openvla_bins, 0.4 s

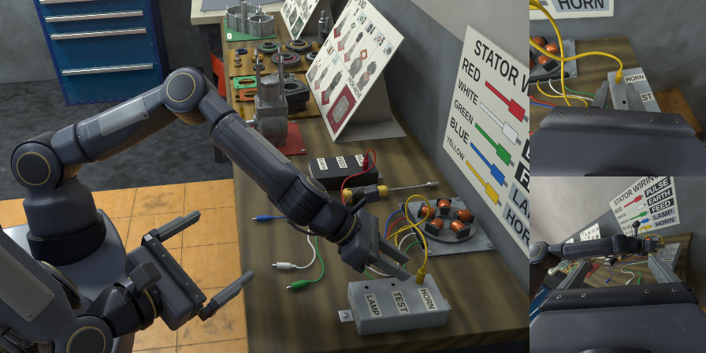R -68 104 695, 68 -39 62, 67 68 -30, 110. L 251 164 882, 82 54 19, -20 57 -80, 32. Camera 737, -4 -81 -58

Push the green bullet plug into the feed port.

128 128 128 128 128 128 255 89 116 127 124 83 164 74
